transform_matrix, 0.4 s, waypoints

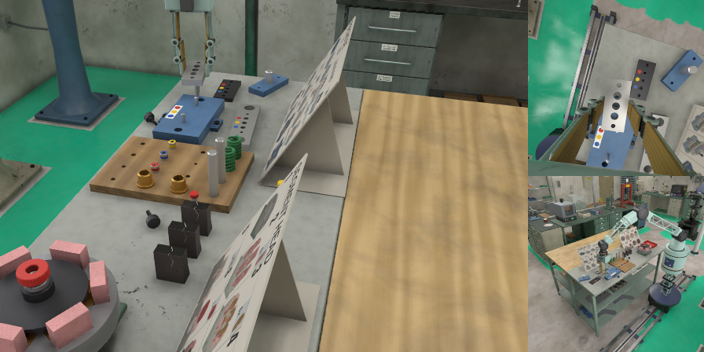R 927 -363 958, 3 0 -100, 16 -99 1, 55. Base. Camera -358 -855 1515, 81 18 -56, 23 -97 2
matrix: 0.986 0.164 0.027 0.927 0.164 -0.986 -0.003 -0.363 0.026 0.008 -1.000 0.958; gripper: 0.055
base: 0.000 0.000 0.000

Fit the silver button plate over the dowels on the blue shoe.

matrix: 0.999 0.035 -0.001 0.817 0.035 -0.999 0.005 -0.388 -0.001 -0.005 -1.000 0.958; gripper: 0.044
